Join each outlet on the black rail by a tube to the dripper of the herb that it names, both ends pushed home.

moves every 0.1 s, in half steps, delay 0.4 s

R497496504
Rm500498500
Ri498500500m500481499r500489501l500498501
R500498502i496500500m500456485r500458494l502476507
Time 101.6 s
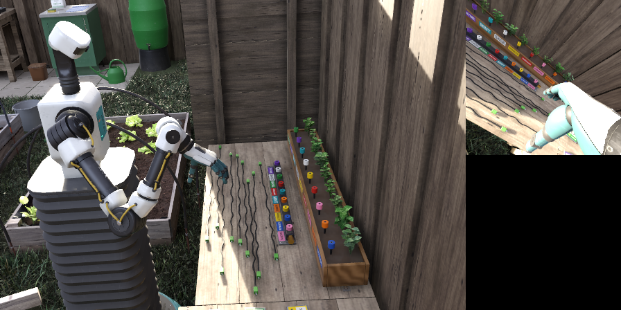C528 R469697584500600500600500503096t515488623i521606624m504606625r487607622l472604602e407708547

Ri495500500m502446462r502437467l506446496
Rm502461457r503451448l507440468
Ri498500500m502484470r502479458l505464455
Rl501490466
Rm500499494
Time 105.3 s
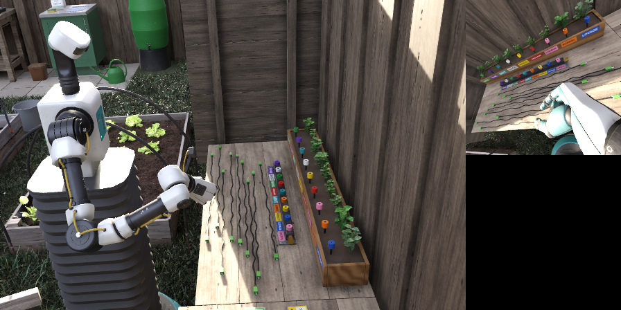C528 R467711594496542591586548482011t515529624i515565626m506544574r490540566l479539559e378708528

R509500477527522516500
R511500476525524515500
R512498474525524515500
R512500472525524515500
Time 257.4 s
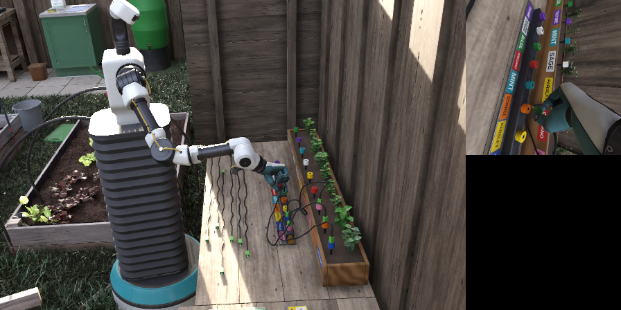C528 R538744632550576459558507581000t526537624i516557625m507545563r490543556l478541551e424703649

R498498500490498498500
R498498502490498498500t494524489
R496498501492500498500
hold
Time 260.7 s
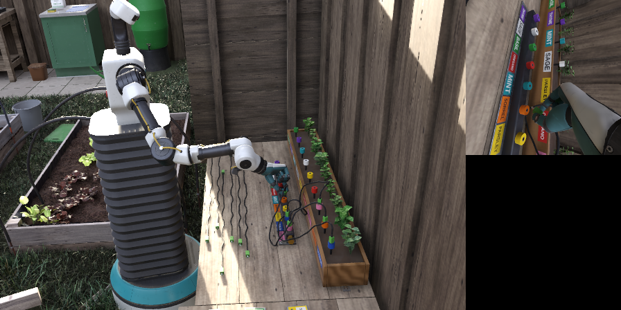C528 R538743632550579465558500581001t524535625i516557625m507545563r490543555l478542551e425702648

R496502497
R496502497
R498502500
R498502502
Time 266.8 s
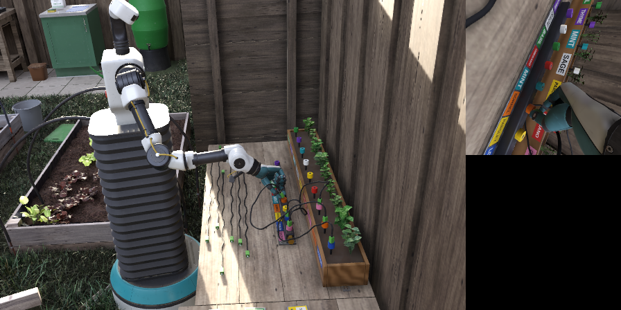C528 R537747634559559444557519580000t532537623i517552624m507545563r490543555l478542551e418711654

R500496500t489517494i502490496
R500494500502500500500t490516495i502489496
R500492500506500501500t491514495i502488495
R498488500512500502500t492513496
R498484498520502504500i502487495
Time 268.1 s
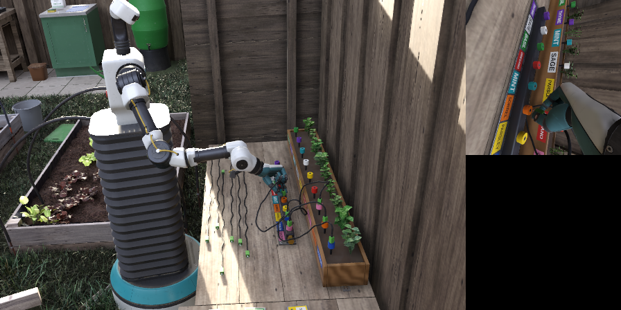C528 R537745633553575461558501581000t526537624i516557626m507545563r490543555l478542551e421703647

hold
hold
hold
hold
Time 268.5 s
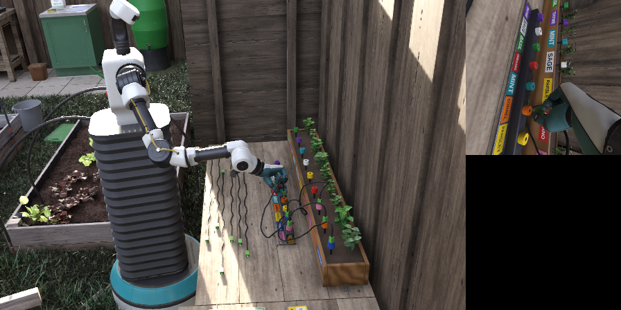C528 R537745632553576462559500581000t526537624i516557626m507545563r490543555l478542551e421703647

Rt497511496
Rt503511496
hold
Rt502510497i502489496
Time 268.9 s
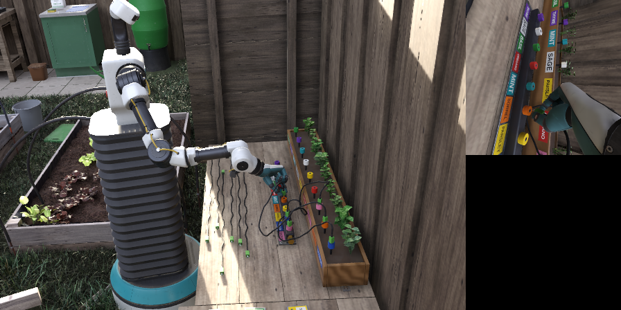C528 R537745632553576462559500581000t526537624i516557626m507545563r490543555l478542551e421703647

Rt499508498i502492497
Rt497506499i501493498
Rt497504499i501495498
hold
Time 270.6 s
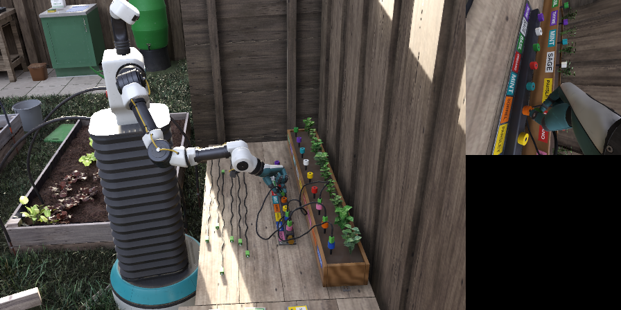C528 R537745632553576462559500581000t533538623i516554624m507545563r490543555l478542551e421703647

R500494502
hold
R497494504
hold
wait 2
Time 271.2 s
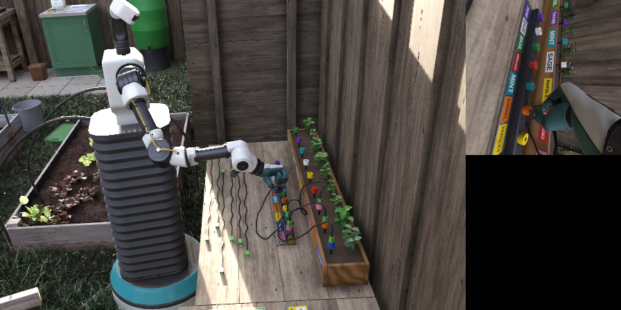C528 R537745632553576462559500581000t533538623i516554624m507545563r490543555l478542551e421703647

Rt486507498
hold
hold
Rt496509498i502490497
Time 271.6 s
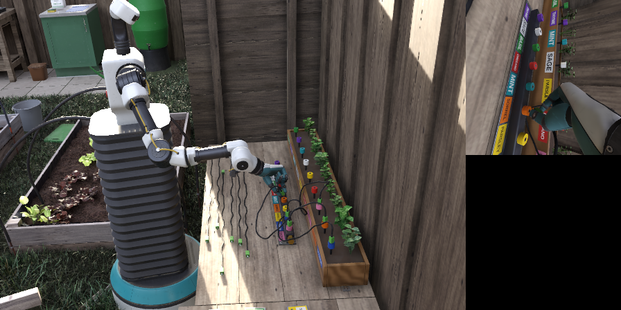C528 R537745633553576462559500581000t533538623i516554624m507545563r490543555l478542551e421703647

Rt500510497
hold
hold
hold
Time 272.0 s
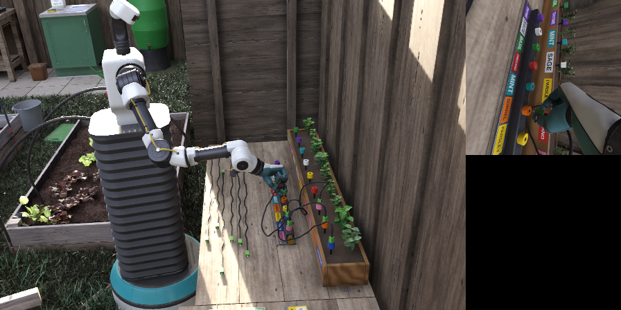C528 R537745633553576462559500581001t524536624i516558626m507545563r490543555l478542551e421703647

hold
hold
hold
Rt491511497
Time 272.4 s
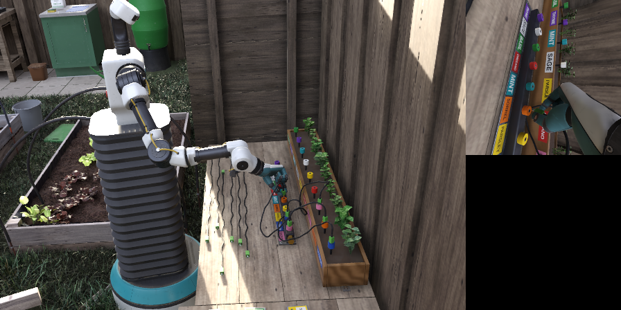C528 R537745633553576462559500581000t527536624i516557626m507545563r490543555l478542551e421703647

Rt488511497
Rt489511496
Rt494512496
Rt500512496
Rt502512496
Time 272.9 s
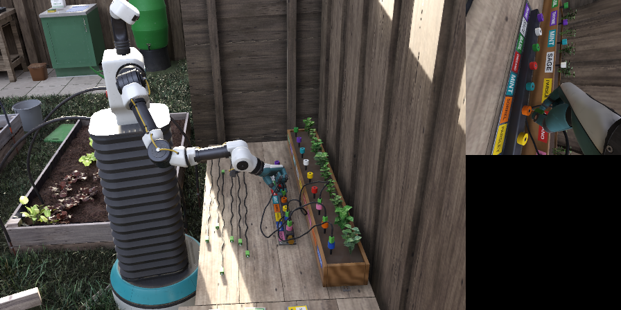C528 R537745633553576462559500581000t524536624i516558626m507545563r490543555l478542551e421703647

hold
hold
hold
hold
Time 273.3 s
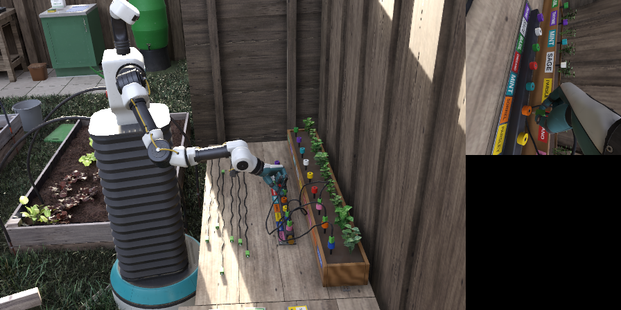C528 R537745633553576462559500581001t518536625i516559626m507545563r490543555l478542551e421703647

R500496500504500503500t496504499i500494498m500498511r500497510l501497509
R502496498507500507500t497514495i502484494m500498509r500497508l501497507
R505496497510500510500t499524490i504475489m500500504r500499503l501499503
R506496499510500510500t500528488i505472487m500500497r500500497l501501498
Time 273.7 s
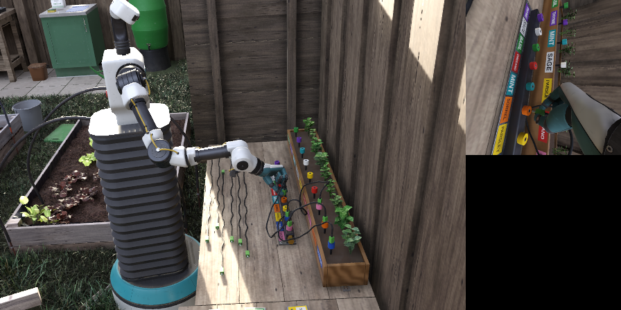C528 R537745633553576462559500581001t520536624i516559626m507545563r490543555l478542551e421703647

R504496501509498508500
R502494502507498506500t501526488m500500497r500500497l500500498
Rm500500497l500500498
Rm500500497r500501497l500500498
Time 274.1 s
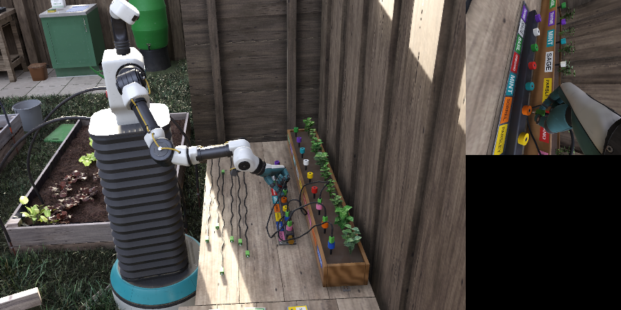C528 R538745632549581466559499581000t518536624i516558626m507544570r490541562l479540556e426702648

hold
Rm500501498l500501498
R498496502
Rr499501499
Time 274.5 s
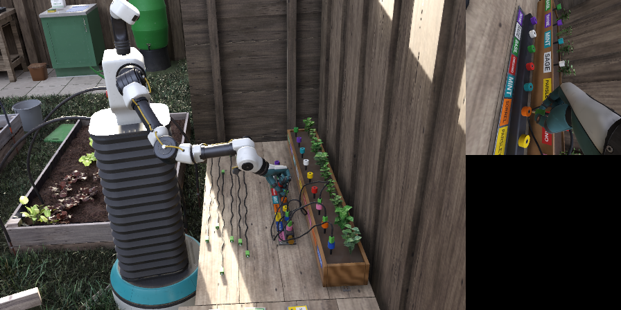C528 R538745632546583470558497581000t519537624i517558626m507543566r490541559l479540554e428701649

hold
hold
hold
hold
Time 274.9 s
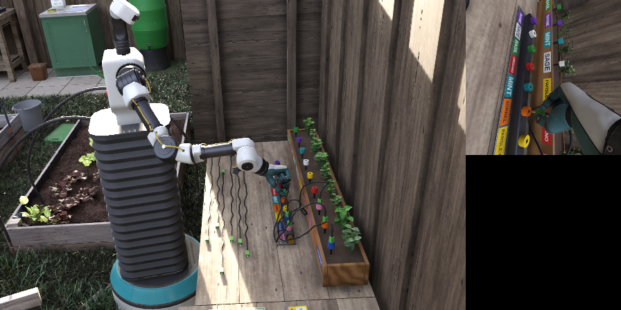C528 R538745632546583470558497581000t519537624i517558626m507544564r490541557l478541552e428701649

hold
hold
hold
hold
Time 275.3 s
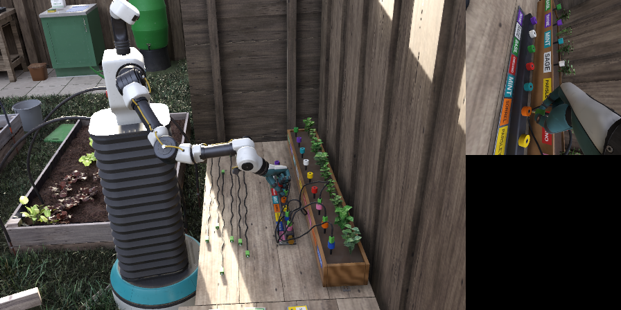C528 R538745632546583470558497581000t519537624i517558626m507544564r490542556l478541551e428701649

R495500503500502490500
R493506503500504482500
R493508503499502485500
R496504501
R498506502503500496500
R498510502505500495500
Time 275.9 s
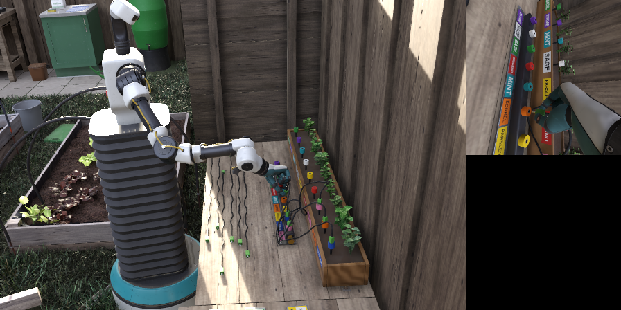C528 R538745632549581470559495581000t519537624i517558626m507544564r490542556l478541551e424702647

R496508501506494493500t502526489m500501499r500501499l500501499
R494512501504490491500
R493516503499500485500
R491518504496514479500
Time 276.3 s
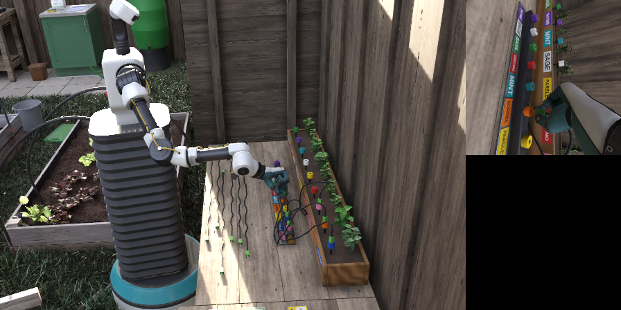C528 R538747632554579470559491580000t519537624i517558626m507544564r490542556l478541551e423702647

R490520508493520476500
R490522508492518478500
R494520507495504485500
R497518504499492494500
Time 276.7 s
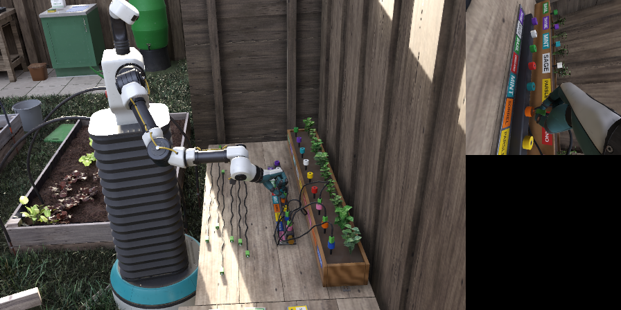C528 R538748632561574471556485581000t518537624i517558626m507545563r490543555l478542551e418703645

R500514500502492498500t507526489
hold
hold
hold
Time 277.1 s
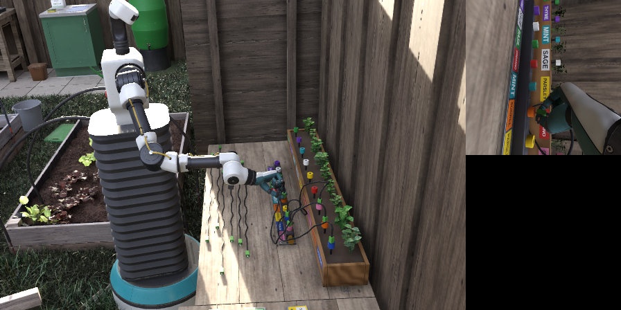C528 R536749632569563464560479578000t516537624i517559626m507545563r490543555l478542550e414705645

hold
hold
Rt508525489
hold
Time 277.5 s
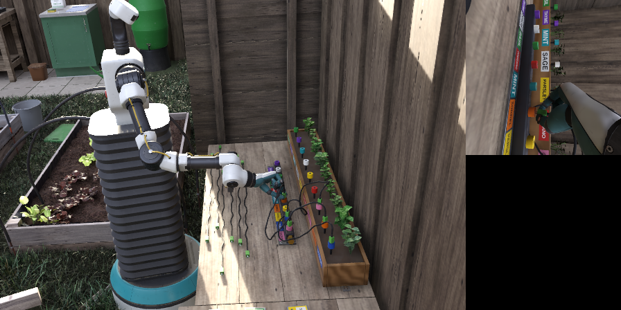C528 R536749632571562466557478579000t516537624i517559626m507545563r490543555l478542550e414704644

Rt508523490i504475489
R500508502t503511497i501488496
R498500502t499500500i501500500
R498498502t500497500i501502500
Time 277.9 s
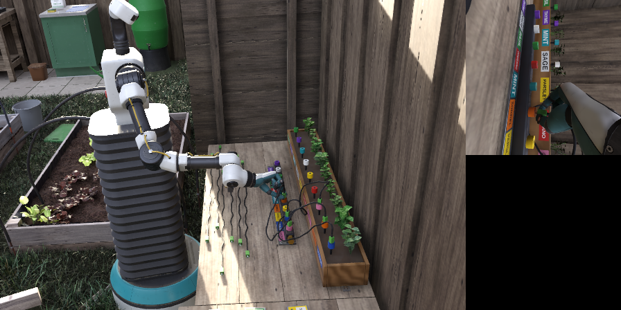C528 R536749632571562466557478579000t516537624i517559626m507545563r490543555l478542550e414704644

R500498502500500502500t500496500i501504500
R502492502495500503500t500496500
R501484504491500506500
R503478507486498509500i499501500m500499504r500499504l501498503
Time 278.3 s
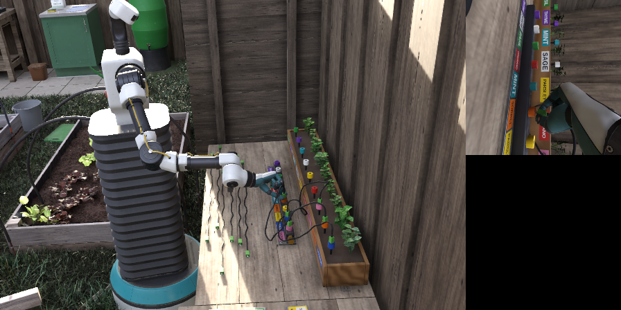C528 R536749632570563467557478579002t516536624i516561626m507545563r490543555l478542550e413704644

R503474507481498512500t500499500i499500499m500498507l500499503
R505474505479500514500t499499500m500498507r500498506l501498506
R504476503481500512500m499500504r500499504l500499504
R502482502488500508500m499501503r500500503l500500503
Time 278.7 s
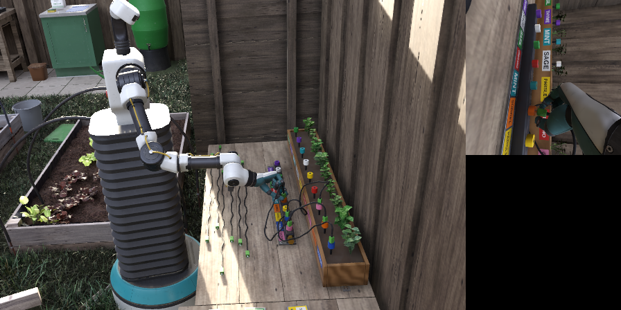C528 R537748632568564464558483580008t516532624i517564626m507545563r490543556l478542551e414705645

Rm500500502r500500502l500500502
Rm500500502r500499503l501499502
Rm500500502r500500502l501499502
Rm500500502r500500502
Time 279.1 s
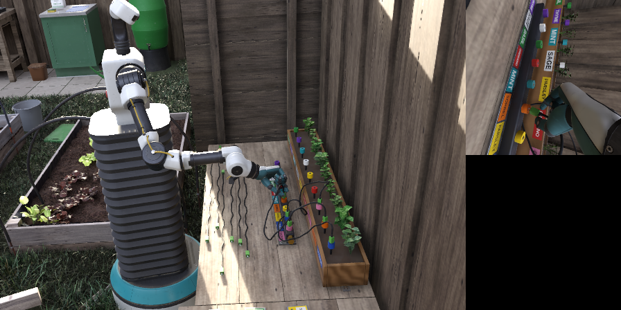C528 R537744632563564456558499581008t515531624i516564625m506543570r490541562l478540557e416705646

hold
hold
R499498504
hold
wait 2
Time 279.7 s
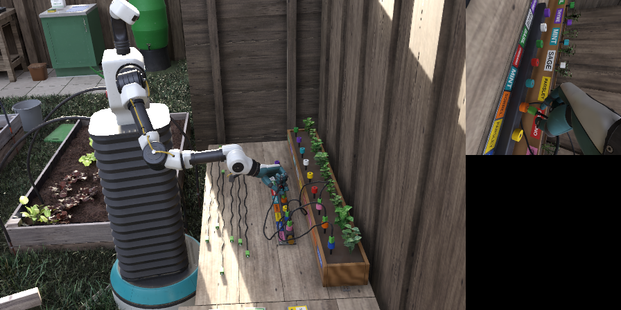C528 R537743632562564456558500581007t515531624i516564625m506543574r490540566l479539559e416705646

R494494501t500504500i500496500
R490494500
Rt500504500i500496500
Rt500503500i500495500
Rt500503500
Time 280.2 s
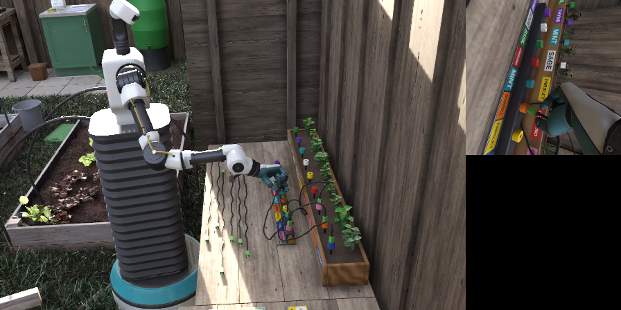C528 R537744632562564456558500581006t515532624i516563625m506543574r490540566l479539559e416705646

Rt500503500i501495500
R499496504t500504500i501495500
R499498506t500501500i500497500
R499504506t501508498i501492497m500500499r500500499l500500499
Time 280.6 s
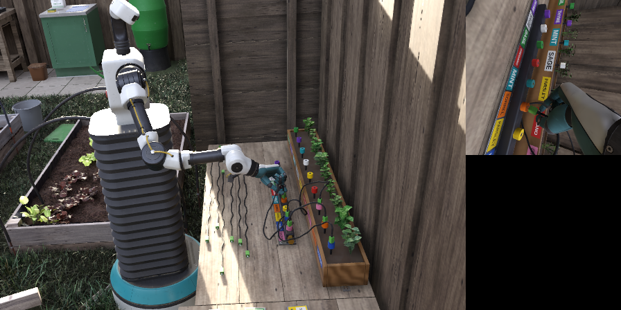C528 R536743632562564456558500581000t515536624i516557626m506543574r490540566l479539559e415705646

R498510508t501513496i502487495m500500497r500500497l501500497
Rt502516495i503485495
Rt502517494i503484494m500500497r500500497l501501497
Rt503518493i503481492m500500497r500500497l501500497
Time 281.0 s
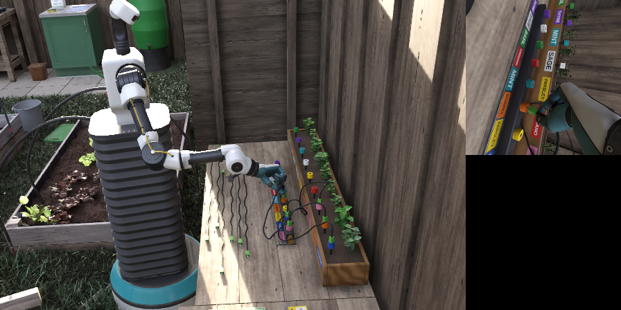C528 R537743632563564455558500581000t515536625i516555626m506543574r490540566l479539559e415705646

R498508500t503520492i503479491m500500497l500500498
Rt502521492i501478490m500500497r500500497l500500498
Rt502521492m500500497l500500498
Rm500500497r500501497l500501498
